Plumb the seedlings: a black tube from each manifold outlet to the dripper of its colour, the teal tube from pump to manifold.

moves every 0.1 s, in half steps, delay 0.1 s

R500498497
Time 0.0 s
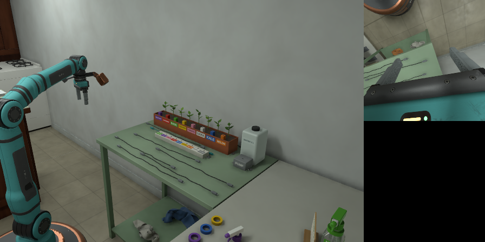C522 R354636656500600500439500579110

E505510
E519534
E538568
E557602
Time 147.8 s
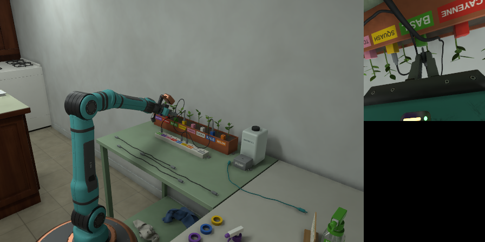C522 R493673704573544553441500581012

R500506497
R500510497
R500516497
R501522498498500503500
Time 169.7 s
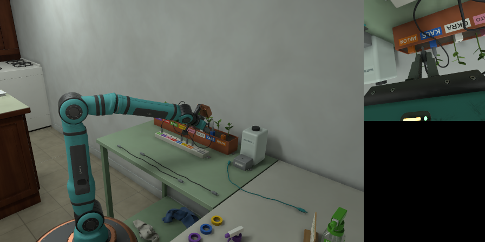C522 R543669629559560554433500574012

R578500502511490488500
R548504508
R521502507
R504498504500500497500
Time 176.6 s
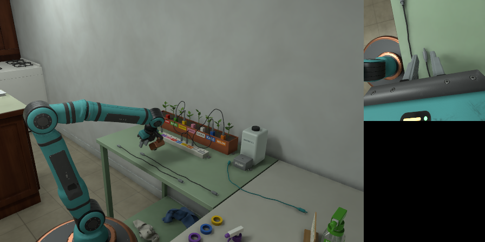C522 R446690620464587534568500573027

hold
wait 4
R500498497
hold
hold
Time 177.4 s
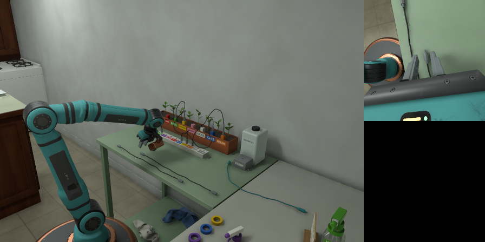C522 R445690620464587534569500573027

hold
R499520499500498500500
R499544499500494500500
R499558499
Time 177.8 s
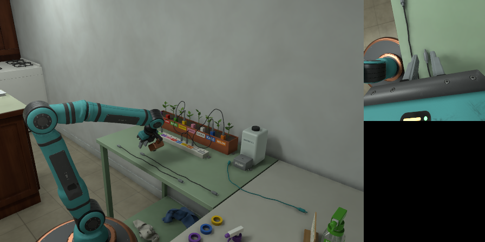C522 R445692620463587534568500573027

R499556499501496499500
R497544497
R499532499
R499518499
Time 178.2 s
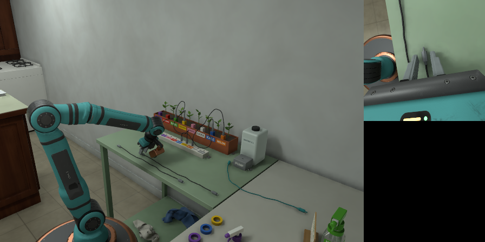C522 R445702620463587533566500575027

R500508500
hold
hold
R499498499500500500473
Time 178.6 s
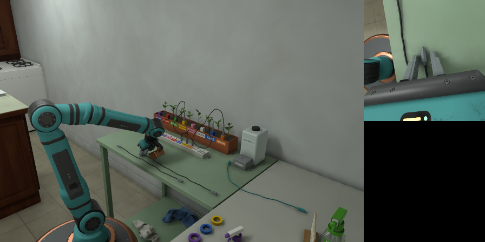C522 R445704620463587533566500575027

hold
hold
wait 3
R501484501499498499500
R505470506496494496500
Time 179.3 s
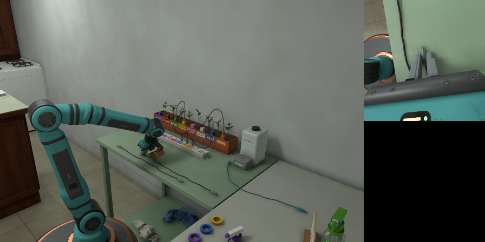C522 R445704620463587533566500575012

R515456514488486487500
R524454524482478476500
R535456536476468465500
R543460543473462458500
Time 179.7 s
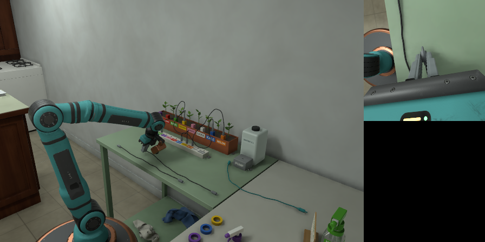C522 R448698622467591525561500580012

R549466547473458450500
R548472546476458447500
R545476545479458445500
R544480544484458446500
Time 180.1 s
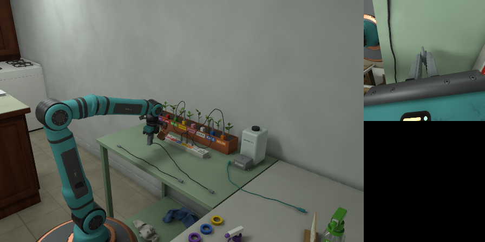C522 R457692630492600503538500592012

R545482544488458445500
R544484542493458442500
R543486542497458442500
R544488543500456441500
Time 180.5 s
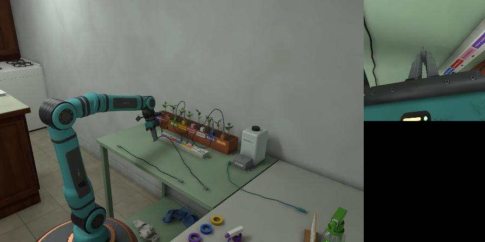C522 R465689638526596496513500599012

R547490543502456442500
R552490542506456440500
R555492544511458441500
R556496545514458444500
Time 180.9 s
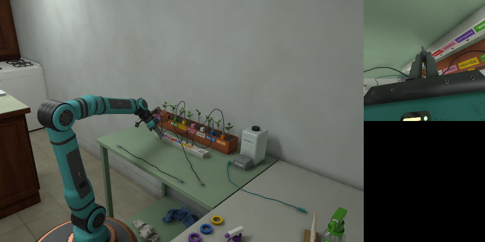C522 R474687647559580508485500599012

R556502545517462450500
R554508538516466459500
R544512530514476473500
R535514521509486484500
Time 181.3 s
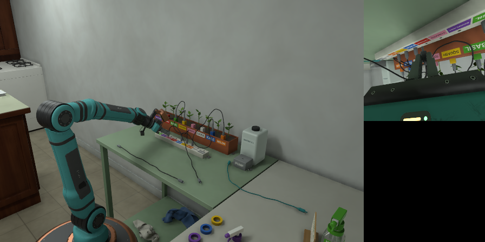C522 R484686655576557531462501593012

R520510509
hold
hold
R500498496500500500500
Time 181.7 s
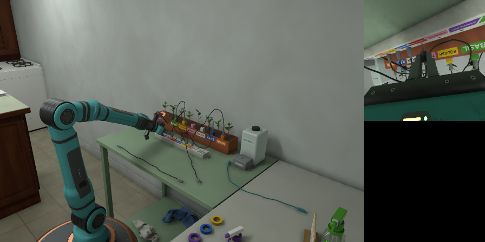C522 R489689659578550538456500590012

hold
R501500498
R510506503501500498500
R522512509
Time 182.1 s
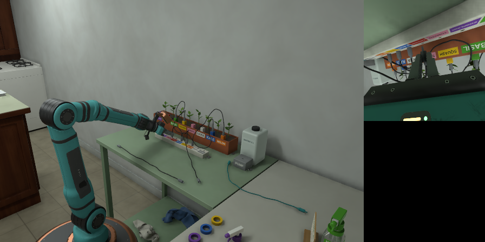C522 R489689658578550538456500590012

R530512512501500498500
R530508512
R521502508
hold
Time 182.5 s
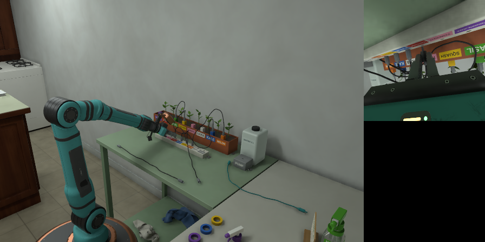C522 R493691660578549538456500590012

R504502500
R501506498
R499512497
R498516499
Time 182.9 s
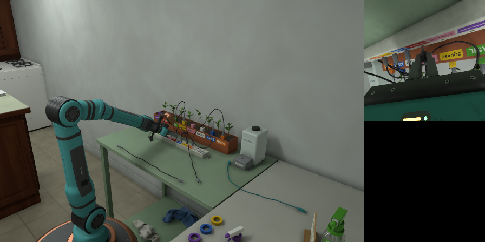C522 R495692661578549538456500590012

R501522498
R501528498496500503500
R503532499497500505500
R504536500496500507500
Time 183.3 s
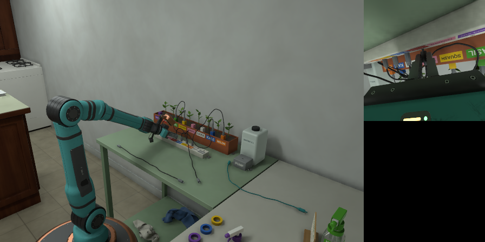C522 R495693661579547539456500590012

hold
R504534500
hold
hold
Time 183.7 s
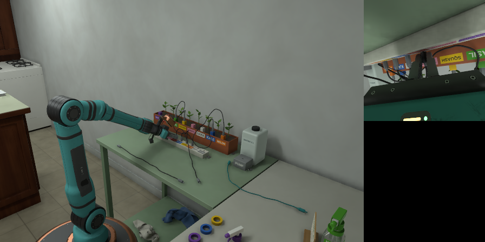C522 R495695661579548539456499590012

hold
R501508498496502503500
R501498498497502501500
R502496496
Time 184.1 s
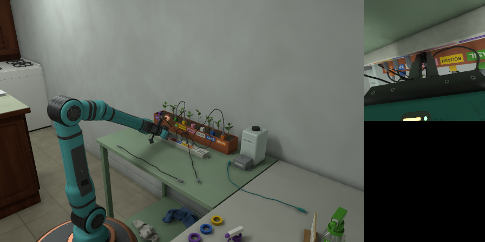C522 R495695661579548538456500590012

hold
R502494496500500500500
hold
hold
R501496498500500500512
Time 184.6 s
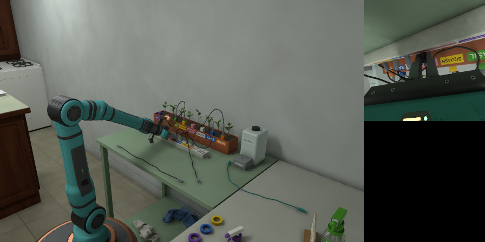C522 R495695661578549538456500590012

R497496496
R487488491
R472478484
R449464473498496504500
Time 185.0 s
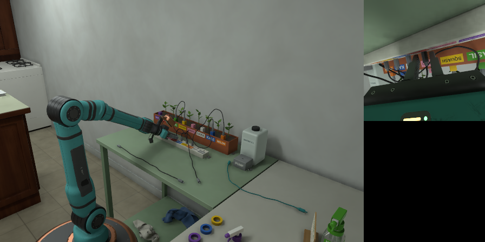C522 R494695660578549538456500590024

R428458465495490511500
R418456459490482515500
R416460459488478519500
R420464458486476522500
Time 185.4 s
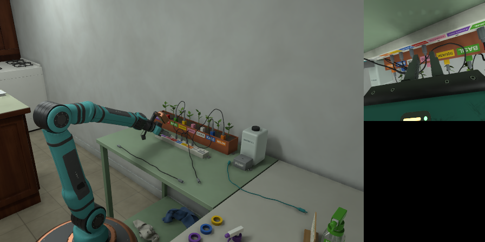C522 R481687654572555541450501587024

R428466452486476524500
R437466447484474525500
R448468441483474524500
R474474432480472523500
